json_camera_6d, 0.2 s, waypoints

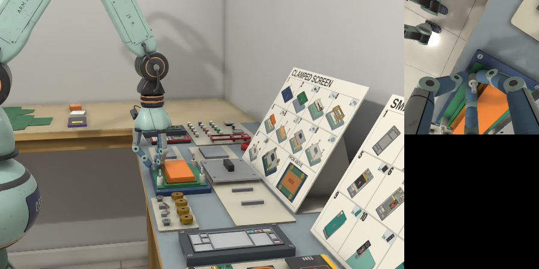R -126 72 1293, 0 97 24, 99 -4 16, 14, tips 0 -14 146, 14 8 147, -13 7 146. Base. Camera 410, -1 -97 -24
{"arm": {"position": [-0.126, 0.072, 1.293], "rotation": [-0.165, -0.231, 0.959, 0.986, -0.043, 0.159], "gripper": 0.014, "thumb": [0.000, -0.014, 0.146], "index": [0.014, 0.008, 0.147], "middle": [-0.013, 0.007, 0.146]}, "base": [0.000, 0.000, 0.000]}

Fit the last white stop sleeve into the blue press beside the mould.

{"arm": {"position": [-0.126, 0.071, 1.293], "rotation": [-0.174, -0.236, 0.956, 0.985, -0.043, 0.169], "gripper": 0.016, "thumb": [0.000, -0.017, 0.146], "index": [0.015, 0.008, 0.146], "middle": [-0.014, 0.008, 0.147]}, "base": [0.000, 0.000, 0.000]}
